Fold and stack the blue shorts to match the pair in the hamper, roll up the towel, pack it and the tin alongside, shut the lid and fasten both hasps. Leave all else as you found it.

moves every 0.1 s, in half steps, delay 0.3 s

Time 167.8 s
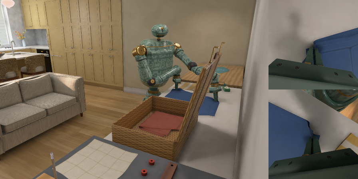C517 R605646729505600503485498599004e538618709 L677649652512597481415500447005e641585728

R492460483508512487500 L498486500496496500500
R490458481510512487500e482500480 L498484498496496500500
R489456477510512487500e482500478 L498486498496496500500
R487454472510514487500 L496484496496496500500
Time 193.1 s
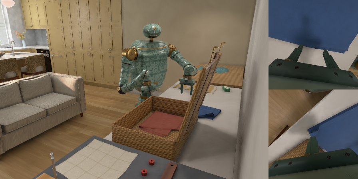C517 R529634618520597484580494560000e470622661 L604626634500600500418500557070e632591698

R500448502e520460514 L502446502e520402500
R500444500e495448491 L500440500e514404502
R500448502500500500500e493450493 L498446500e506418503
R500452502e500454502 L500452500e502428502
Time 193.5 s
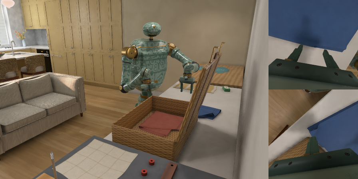C517 R530629618520597484580493560000e475620665 L604621634501600500418500557070e637578698

R500456502e503458506 L500458502e500436504
R500456500e502456502 L500456500e500436502
R498458500e507458507 L500458500e498438504
R498464500e518462520 L500462500e498442504
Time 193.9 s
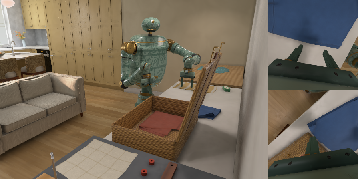C517 R530618618520597484580493560000e475609665 L604610634500600500418500557070e638560698

R500472500e538466541 L500472500e496448504
Re529482530 Le498466502
hold
hold
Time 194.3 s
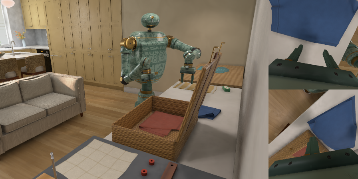C517 R529609617520597484580493560000e477600667 L604601634500600500418500557070e638547698

hold
hold
hold
B501494506
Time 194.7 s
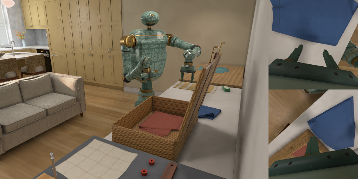C517 R529608617520597484580493560000e480598671 L604600634500600501418500557070e637543699

B504483517
B508470530
B512458541
B514450550
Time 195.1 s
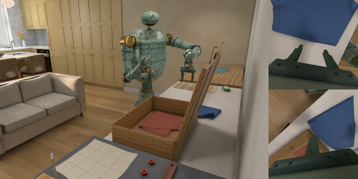C517 R530607617520597484579494560000e480598670 L605600634500600500418500557070e637543699

B516444556
B517442559
B517444557
B515448552
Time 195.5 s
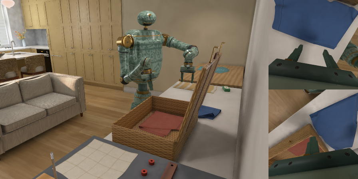C517 R531607605522597486572493569000e476598652 L603600631500600500412500547070e628543699

B512456544
B509467533
B506479521
hold
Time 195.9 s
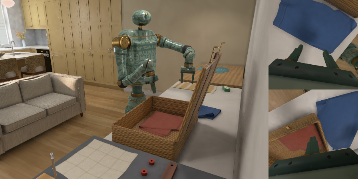C517 R535608589524597490560493580000e473598626 L602600626500600500405500532070e616543697

hold
hold
hold
R498500499
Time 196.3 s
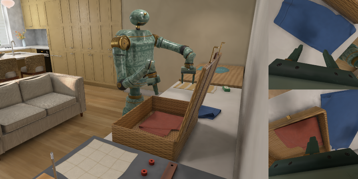C517 R538608582525597492554493584000e474598616 L602600624500600501403500525070e612543696

hold
hold
hold
hold
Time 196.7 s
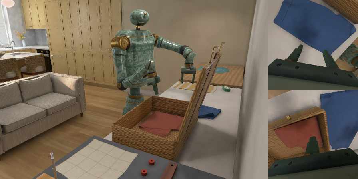C517 R538608583525597492555493584000e473598616 L602600624500600500403500525070e612543696

R513500509498490504510 L501510507497504501500
R527500518495478506511e506492465 L504520515495510502500
R533500523493474510500e505488454 L506524519494512504500
R532500521493474510506e510484454 L504524518494512504500
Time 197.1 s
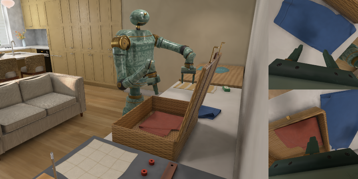C517 R538607583525597492555493584000e473598616 L603600624500600500403500526070e612543696

R530500520496474509500e516484459 L504524515495512502500
R529500519496474509506e521486463 L504524515495512502500
R529502519496476509500e522486469 L504522515494510504500
R529500517494474508505e523484471 L504522515494510504500
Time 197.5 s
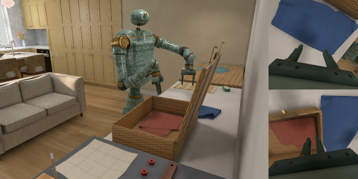C517 R544608587520598491540501592017e475596608 L604604627498600497406499533070e612547701

R529500517494474508500e523482471 L502522514495512502500
R528502516494474508506e526482471 L501522512495512502497
R526502515496474509500 L501522512494512504500
R526502515496474509505 L501522512494512504500
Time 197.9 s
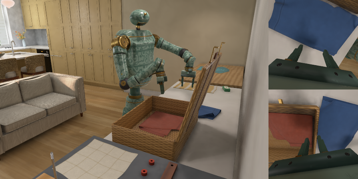C517 R550608591515598490522507597028e480592600 L604609630495600493409499541070e613551707

R527502513496474509500 L502520510494512504500
R525502513494474508506 L500522509495512502500
R523502512494474508500 L499522506493510501500
R524502510494474508505 L498522504492510503500
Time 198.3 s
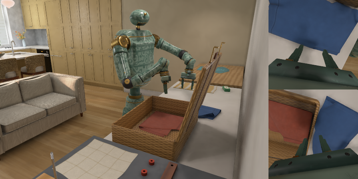C517 R556609594510599488502512599039e486588595 L605614633493599489413499549067e612555711

R525502508496476509500 L499520502494510504500
R522504509496476509500 L496520503496510503500
R521508508497476510500 L497520501496506503500
R521512506499476511505 L497520501
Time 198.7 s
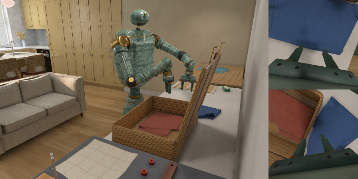C517 R562609597507599485482516597050e493586594 L605619634490598485417500556067e611558715

R523516507501476512500 L497518501497500501500
R523520507501476512500 L496518498497500501500
R523526507499478511500e526494515 L496518498497500501500
R522530505499478511504 L496518500497500501500
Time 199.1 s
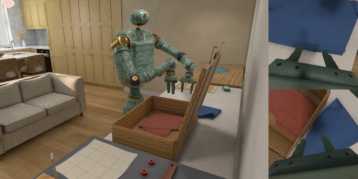C517 R566611598502599483464516592055e499583594 L604623634487598483420500560067e610561715

R522532505499476511500 L496516500497500501500
R520536505501476512500 L497518501497500501500
R518538505501478512500 L496518498496500503500
R518538505499478511505 L496518498
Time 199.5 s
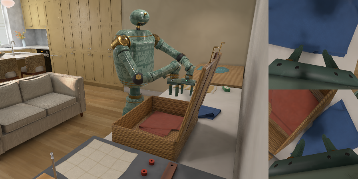C517 R572617599496598483448513585059e505582598 L604627634486597481420500560067e608563716

R514536503499476511500 L496518498
R511536501499476511500 L496518498497500501500
R507536499498476513500 L496520498
R506534501499478511500 L496520498497500501500
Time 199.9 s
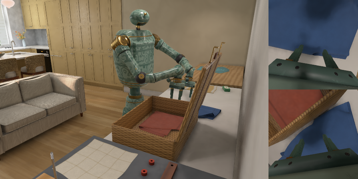C517 R576625600490598481434507574064e510582604 L603631634485597480420500560067e607565716

R502530501499486506500 L496520498
R498530499499494502500 L496520498
R498530499500498500500 L496522498
R496530498 L496524498500500500500
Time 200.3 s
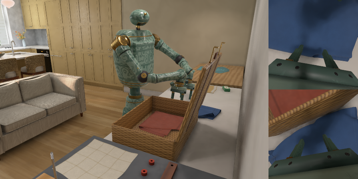C517 R578633600484596478421501562064e514581608 L602636633484596478420500560067e605567716

R497528496 L496522496
R496528496 L496524496
R494528495 L496524496
R494526495 L497522496
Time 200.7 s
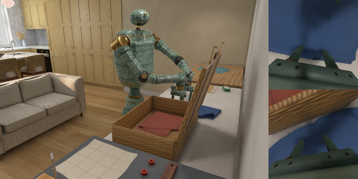C517 R578639600483596478420500560064e514582612 L602640632484596478420500560067e604569715

R496516496 L497514496
R498506499
hold
hold
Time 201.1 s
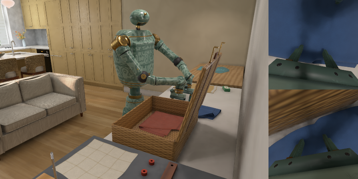C517 R577645599483596478420500560064e514583614 L601646632484596478420500560067e601572712

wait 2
R498500499
R498504499 L500502500
R498506499 L498506499
R498506499 L498506499
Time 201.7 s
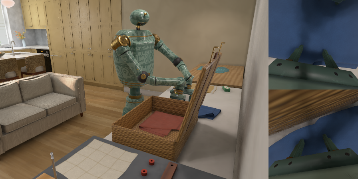C517 R577646599484596478420500560064e513583614 L601646631484596478420500560067e601572712

R498506499 L498504499
R498506499 L498506499
R498506499 L498506499
R498506499 L498506499
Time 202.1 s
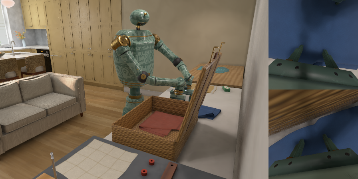C517 R576647598484596478420500560064e513583615 L601647631484596478420500560067e601572712

R498506499 L498506499500500500497
R496506498 L496506498500500500509
L496506498
hold
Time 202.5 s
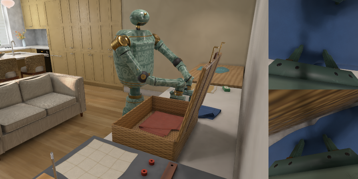C517 R576649598484596478420500560064e514583615 L601649631484596478420500560067e600573711

hold
hold
R496506498499500502496 L498504499500500500494
L498506499
R498506499500500500497
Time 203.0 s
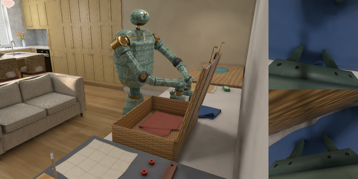C517 R576649598484596478420500560064e513583615 L601649631484596478420500560065e600573711

hold
R498504499502500501497 L498504499499500502495
hold
R498506499499500502497 L500506500500500500497
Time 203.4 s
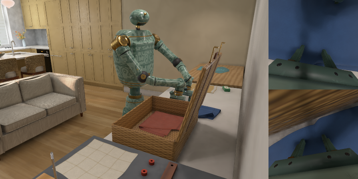C517 R576649598484596477420501560058e514583615 L600649631484596478420501560060e600573710

hold
R496506498500500500496 L497506501500500500496
hold
hold
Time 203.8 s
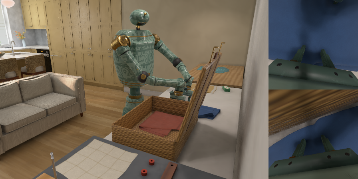C517 R576649598484596478420500559053e514583615 L600649630484596478420500560052e600573710

hold
R498504499499500502495 L499506502502500501495
hold
R498506499500500500497 L500506500500500500497
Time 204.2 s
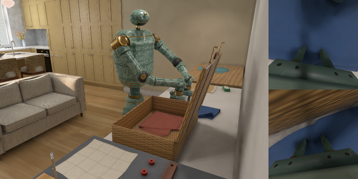C517 R576649598484596478420501559049e514583615 L600649630484596478420501560049e600573711

hold
R496506500502502501496 L499506502500500500496
hold
R498506499
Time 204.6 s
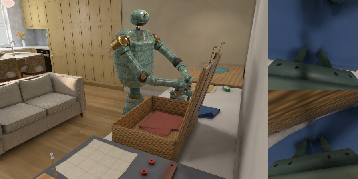C517 R576649598484596477419501559042e514583615 L600649630484596478420500560042e600573710

hold
R498506499500500500495 L499506502502500501495
hold
R496506500499500502497 L500506500500500500497
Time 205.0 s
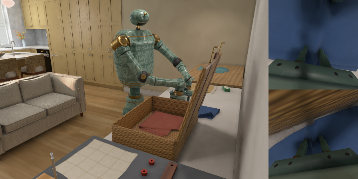C517 R576649598484596478420500560039e514583615 L600649630484596478420501560038e600573711

hold
R498506499500500500496 L499506502500500500496
hold
hold
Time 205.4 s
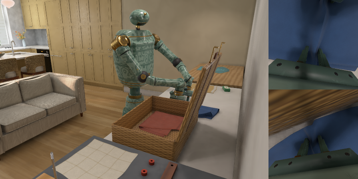C517 R576649598484596478420500560032e514583615 L600649630484596478420500560031e600573710

hold
R498506499500500500494 L499508502502500501494
hold
hold
L499506502
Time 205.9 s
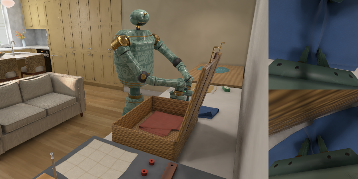C517 R576649598484596478420501560029e514583615 L600649630484596478420501560028e600573711

R498504499501500503494 L499506502500500500494
hold
R496506498
R496506500500500500500 L499508502
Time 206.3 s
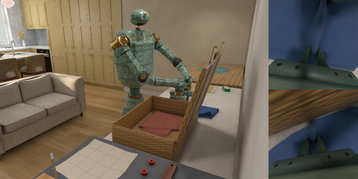C517 R576649598484596478420501560018e514583615 L600649630484596478420500560019e600573710

R496506498500500500491 L499508502502498501490
R498506499500500500491 L499506502502498501490
R498506499500500500494 L499508502502500501494
R496506498500500500494 L499508502500500500494
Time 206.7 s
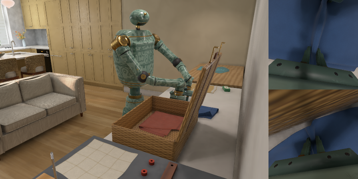C517 R576649598484596478420500560012e514583615 L600649630484596477420501560011e600573710

hold
hold
L499506502
hold
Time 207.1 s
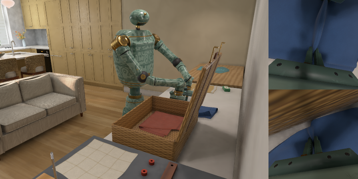C517 R576649598484596478420501559008e513583615 L600649630484596477420501560008e600573710

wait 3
L499508502
hold
hold
R501496503502500501500 L504498506503502499500
R504486509504500500500 L508486511505502498500
R510474512505500498500 L512474513506500496500
R511466514504500497500 L512466515507500495500
R511460514504500496500 L512460517507500495500
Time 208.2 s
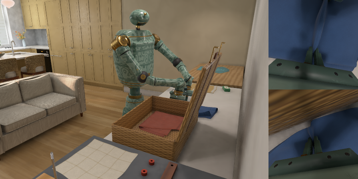C517 R576648598484596479420500559008e513583615 L601648631484596478420500560007e600573711

R511456514507502495500 L510456516507500495500
R511454514506502492500 L509454513506500492500
R509454513504500488500e490502484 L509452513505500489500
R506456514504498488500e488502483 L509452513506500487500
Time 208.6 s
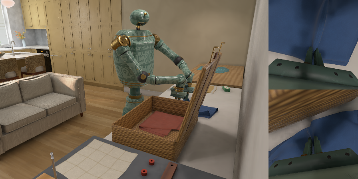C517 R579641601487598482420500559008e513583614 L603641634487598483420500560007e603570713

R509456513504500488500e492502485 L507452513504500487500
R508458511504500488500 L506458510504500488500
R508460511503500490500 L506460510503500490500
R505466507502500492500 L505464507504500491500
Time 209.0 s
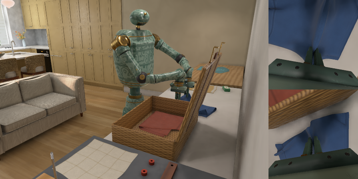C517 R581631604495599486420504559008e511584611 L605631637496599486420505560007e607565715

R504472506504500493500 L504472506504500493500
R501482503 L501484503
R499494502501500498500 L499494502501502498500
hold
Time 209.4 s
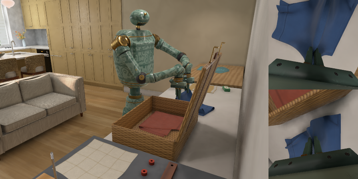C517 R582623606502599487420509559008e510584609 L606623638503599489420509559007e610561717

hold
R500498500
hold
R500496500 L500496500
R500484500499500497500 L500484500499500497500
R501470498496500494500 L500470500496498494500
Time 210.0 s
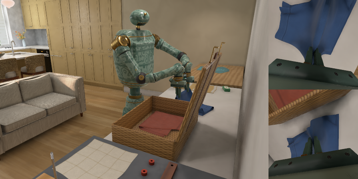C517 R582622606503599488420510559008e510584609 L606622639504599489421510560007e611560717

R503458499496500489500 L501458498496498489500
R503450499495498488500e495492475 L503450499496500489500
R503444499495498488500e496488471 L503446499495500488500
R504442497496500487500e498486472 L503442499496498487500
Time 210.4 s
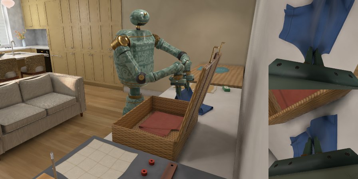C517 R583618606506599487421513559008e510584608 L607618639507599487421513559007e611558717

R504440497496500487500 L501440498496498487500
R502442496496500487500 L502440496496498487500
R503442499496498487500 L504442497495500488500
R503446499495498488500 L503448499496500489500
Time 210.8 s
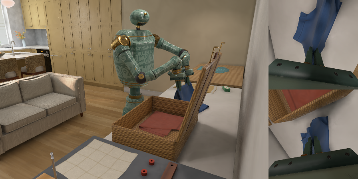C517 R583606606516597484422523558008e509582602 L607606638516597484422522558007e614553718

R503454499496500491500 L503454499496498489500
R501462498497500492500 L501462498497498492500
R500478500 L500478500498500495500
hold
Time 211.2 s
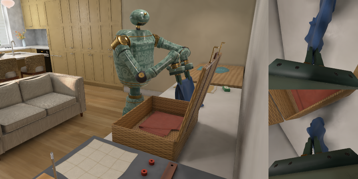C517 R584595606525595480424532556008e509579598 L608595638524595481424531557007e616547717

hold
hold
hold
hold
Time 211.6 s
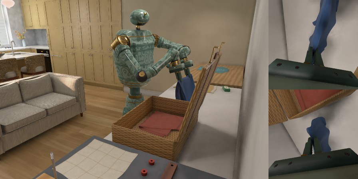C517 R584591605527594480425534556008e510577596 L608591638528594480425534556007e617544717

R500492500 L497492501
R500482500e499482497 L499482502e500476500
R498468499e496468503 L500470500e499458502
R497458501e495458506 L500458500e496446503
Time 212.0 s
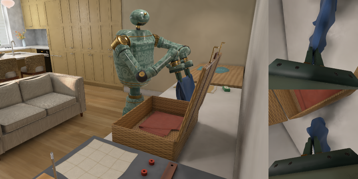C517 R584591605527594480425534556008e510577596 L608591638527594480425534556007e617544717

R496450503e497454505 L497450501e497442501
R499446502498500499500e500450500 L497444501e499438502
R500448500e499452502 L500448500e499444502
R498456499e497456505 L499456502e496452503
